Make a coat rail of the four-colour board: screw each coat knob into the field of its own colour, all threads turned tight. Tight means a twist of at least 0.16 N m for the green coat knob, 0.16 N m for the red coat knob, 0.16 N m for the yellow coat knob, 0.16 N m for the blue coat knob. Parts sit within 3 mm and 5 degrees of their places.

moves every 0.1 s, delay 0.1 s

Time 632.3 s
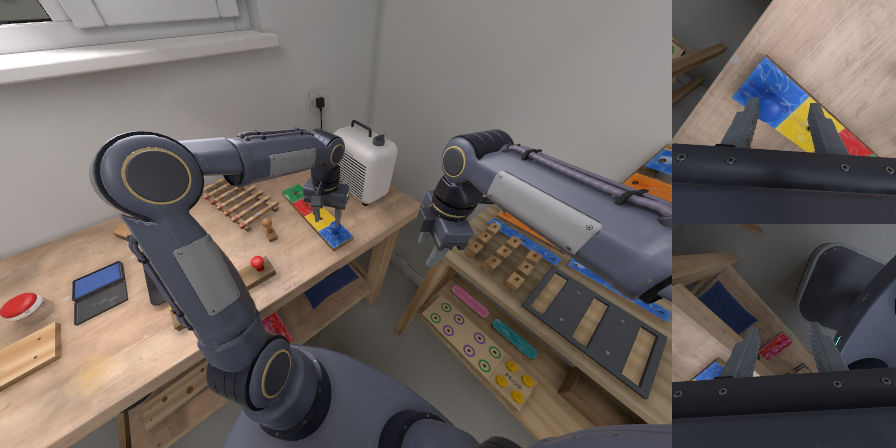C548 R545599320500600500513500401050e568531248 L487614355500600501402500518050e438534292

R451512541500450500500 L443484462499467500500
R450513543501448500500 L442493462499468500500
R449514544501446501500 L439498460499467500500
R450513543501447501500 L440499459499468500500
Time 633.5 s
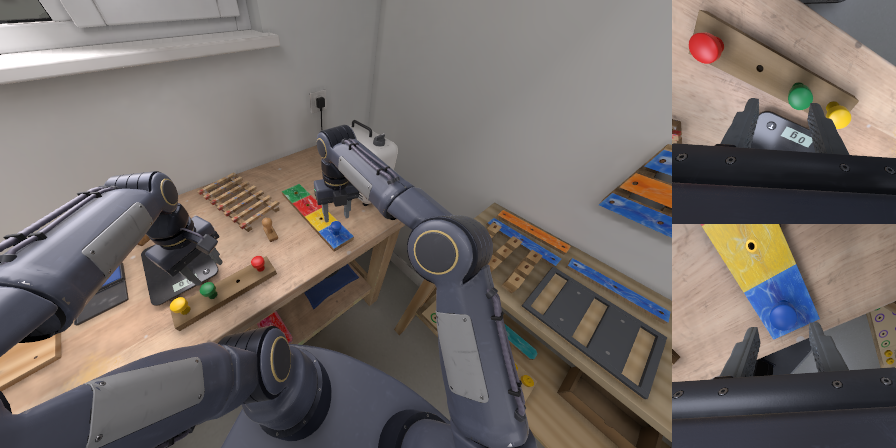C548 R498618361500600500596500527050e539564295 L420615311501600500457501410050e440535238

L496511496
hold
L500501499
hold
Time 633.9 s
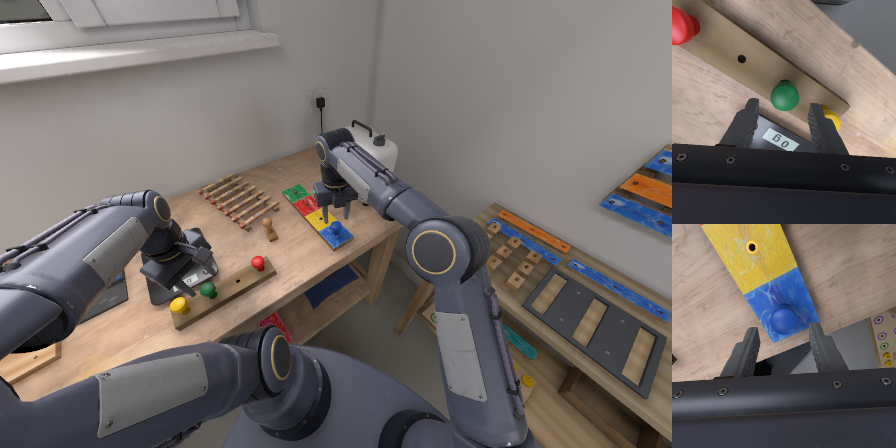C548 R498619361500600500596500527050e539564295 L418619309500600500460500408050e441535239

hold
R501506499 L500505499
R501513499 L500512499
R501521499 L500521498
R500525499 L500526498
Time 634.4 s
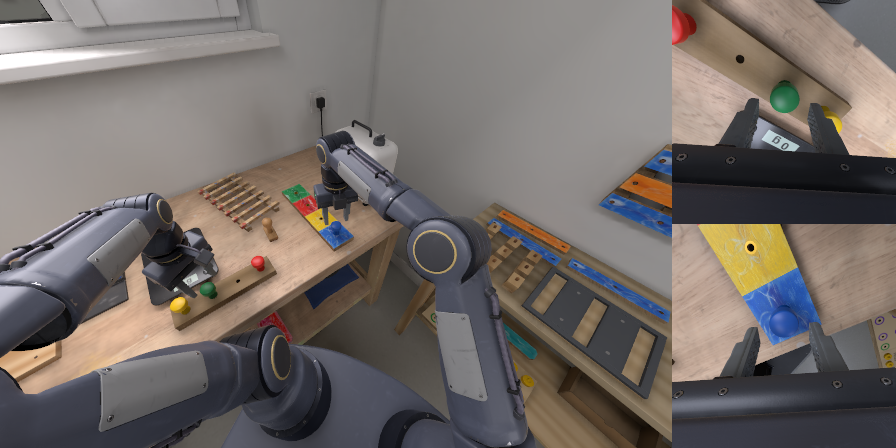C548 R498622361500600500596500527050e540564295 L418623310500600500460500408050e440534241

R500523499 L500523498
R501516499 L501516499
R501508498 L501508499
hold
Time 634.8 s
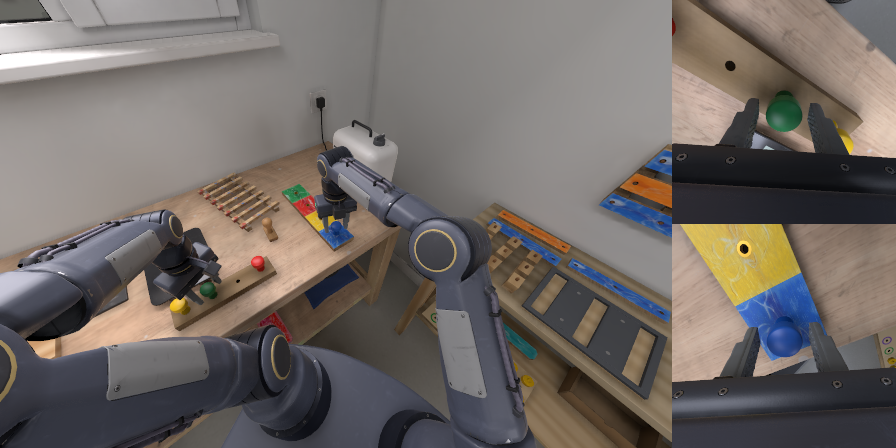C548 R498631361501600500596500527050e541565296 L418631309500600500460500408050e440533245

hold
R500499499500500501460 L501499498500500500460
R500499499500500501460 L501499498500500500460
R501499499500500500460 L501499499500500500460
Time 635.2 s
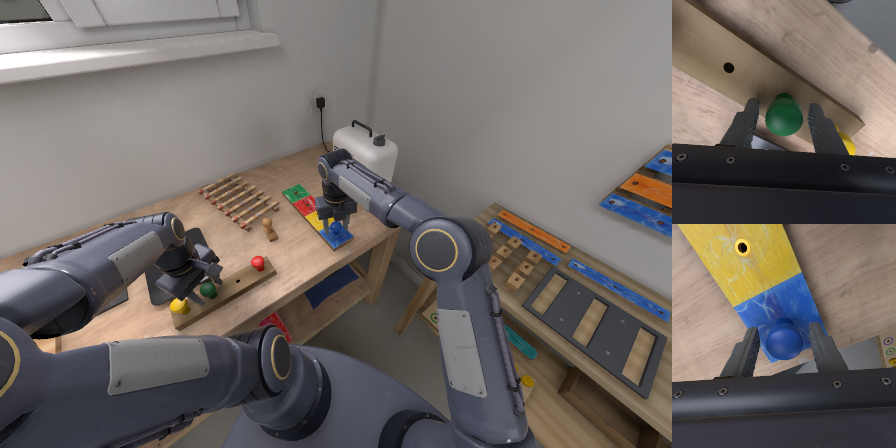C548 R498631361500600500596500527046e541565296 L418632309500600500460500408050e440533245

R501499499500500500460 L500499499
R500499499501500500467 L500499499500500500463
hold
hold
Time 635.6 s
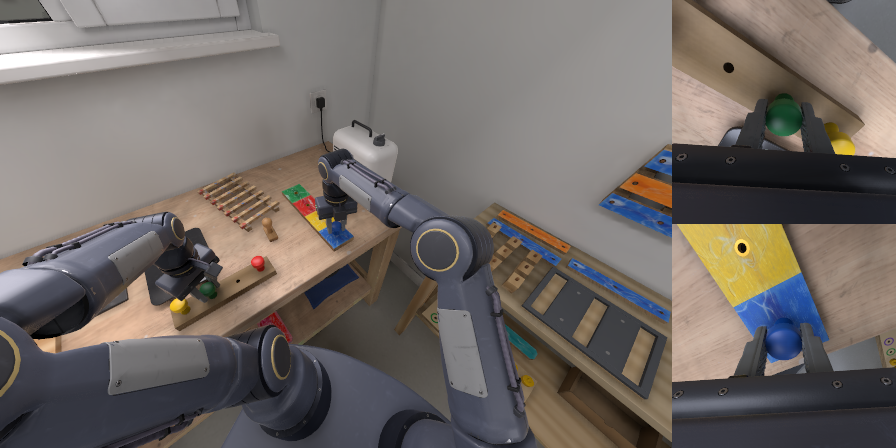C548 R498631361500600500596500527032e541565296 L418632309500600500460500408032e439533245

hold
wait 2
L501494499
L501486499
L501474501
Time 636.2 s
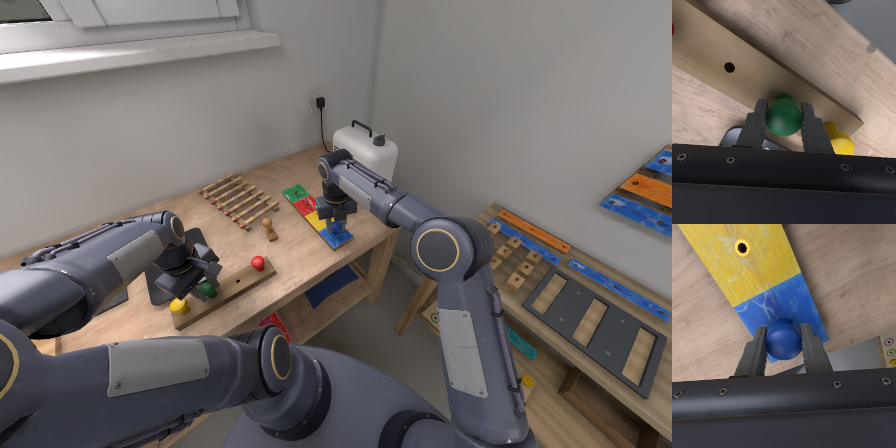C548 R498631361500600500596500527032e541565296 L418629309500600500460500408032e440533244

L502464505
L507455515
L511450524
L515450533
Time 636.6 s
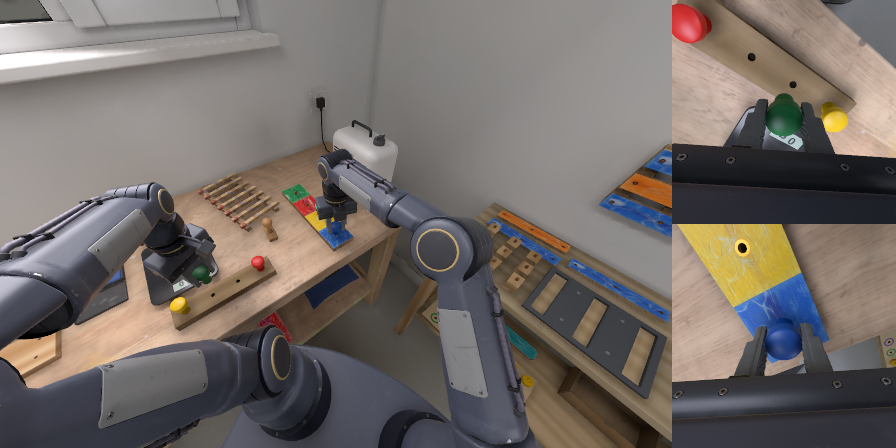C548 R498631361500600500596500527032e541565296 L420612315500600500460500408032e440534242

L517453539
L520462548
L522474552
L524486557
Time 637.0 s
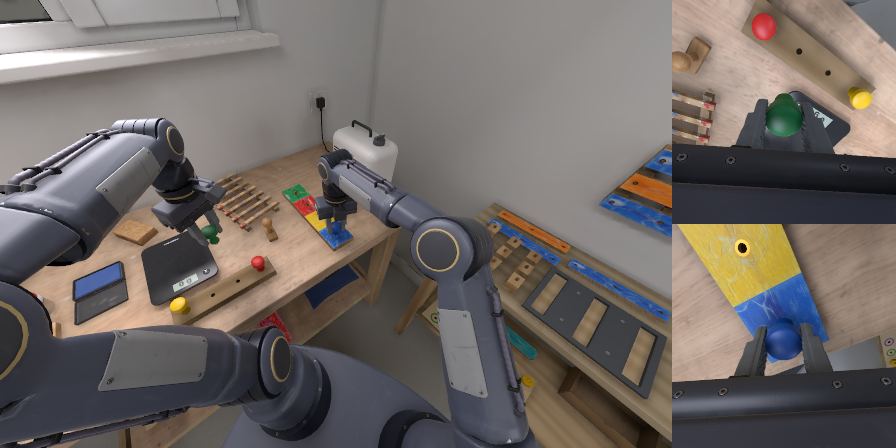C548 R498631361500600500596500527032e541565296 L427597334500600499460499408032e436532256

L526494562501499500500
L526500563501494500500
L526500562501488500500
L527500564501477500500
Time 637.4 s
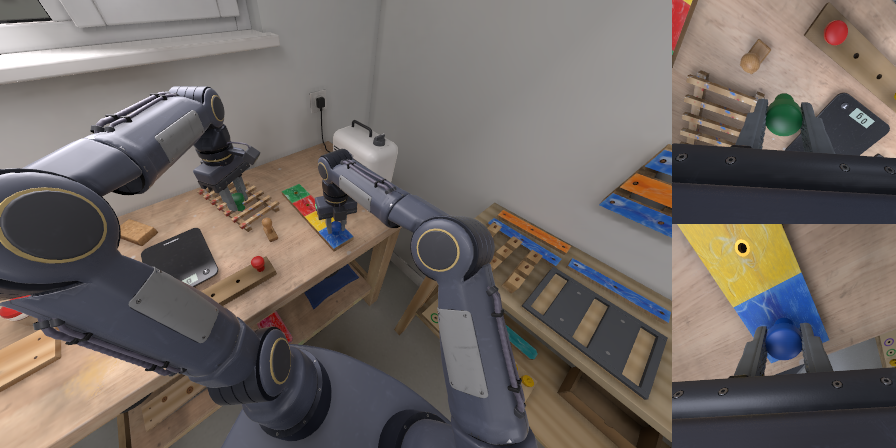C548 R498631361500600500596500527032e541565296 L438595359500600499468499405032e434533281

L526500563501468500500
L526501563501462500500
L525503560501460500500
L524512557501458500500
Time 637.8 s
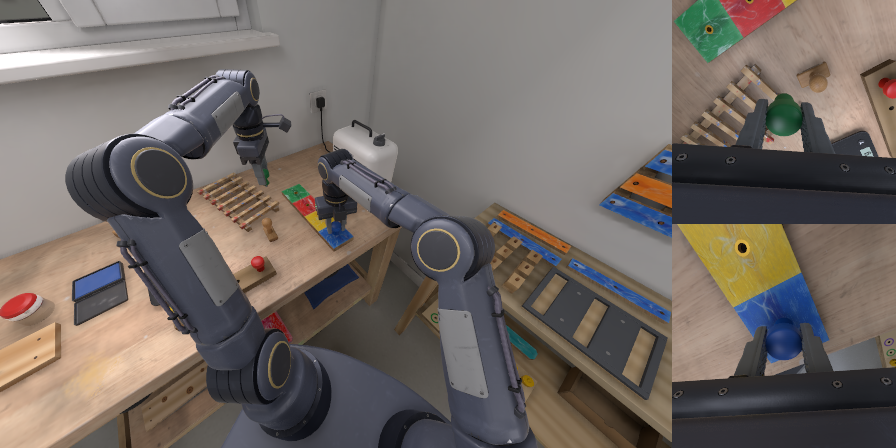C548 R498631361500600500596500527032e541565296 L448596385500600499517499401032e440541307

L522523553501458500500
L519535548501460500500
L518543543501461500500
L513542532501469501500
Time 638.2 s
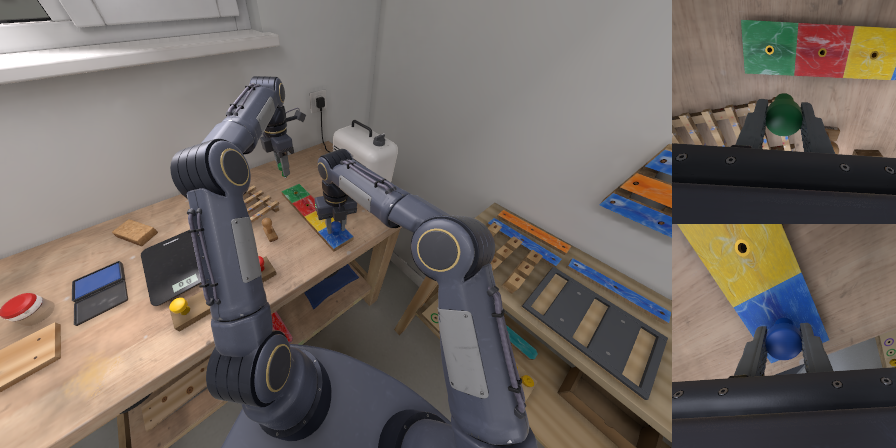C548 R497631361500600500596500527032e541564295 L456609405500600500567499426032e449554327

R501499498 L509539523500477501500
L504528512501487500500
L502518504
L500506499
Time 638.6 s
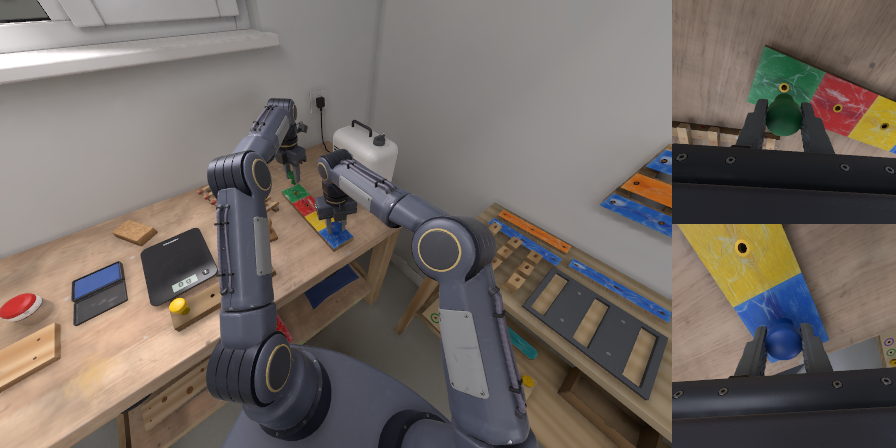C548 R498631361500600500596500527032e541564295 L459622412500600500582500443032e452561333

hold
hold
hold
L500503498
L500509497
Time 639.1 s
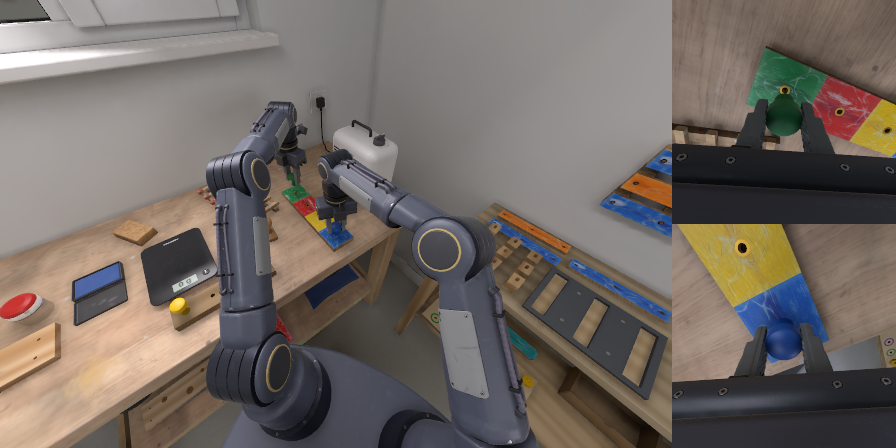C548 R498631361500600500596500527032e541564295 L459623412500600500582500442032e452561333

L500514497
L500516497
L500514498
L501511498
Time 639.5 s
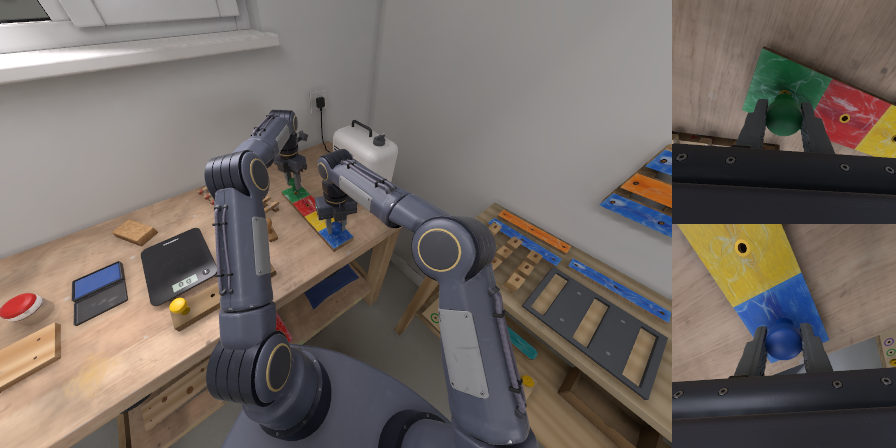C548 R498631361500600500596500527032e541564295 L459629411500600500582500442032e451561333

L501507499
L501504498
L500502498
hold
